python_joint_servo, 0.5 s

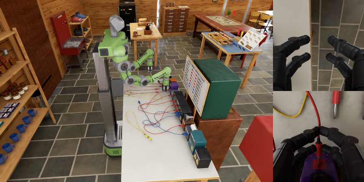R joints -28 18 35 47 136 127 72, 528 47 845, -3 0 -100, -1 100 0, 0, tips 18 -2 147, 18 7 147, -18 11 145, -18 -11 145. L joints 34 -19 64 70 65 -154 -59, 399 412 903, 0 0 -100, 0 100 0, 30, tips 18 23 147, 18 -23 147, -18 -23 147, -18 23 147. Torso joints 725. Base. Camera 159 -1456 1918, 3 82 -57, 100 -5 -3
right.servo_j([-0.490, 0.315, 0.614, 0.817, 2.375, 2.216, 1.263])
right.gripper.move(0.000)
right.move_thumb(0.018, -0.002, 0.147)
right.move_index(0.018, 0.007, 0.147)
right.move_middle(-0.018, 0.011, 0.145)
right.move_ring(-0.018, -0.011, 0.145)
left.servo_j([0.593, -0.328, 1.118, 1.215, 1.129, -2.680, -1.032])
left.gripper.move(0.030)
left.move_thumb(0.018, 0.023, 0.147)
left.move_index(0.018, -0.023, 0.147)
left.move_middle(-0.018, -0.023, 0.147)
left.move_ring(-0.018, 0.023, 0.147)
torso.move(0.725)
base.move(0.000, 0.000, 0.000)

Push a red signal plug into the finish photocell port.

right.servo_j([-0.481, 0.359, 0.585, 0.790, 2.388, 2.195, 1.268])
right.move_thumb(0.018, 0.033, 0.120)
right.move_index(0.018, -0.041, 0.106)
right.move_middle(-0.018, -0.032, 0.112)
right.move_ring(-0.018, 0.032, 0.113)
left.servo_j([0.592, -0.326, 1.116, 1.213, 1.129, -2.679, -1.032])
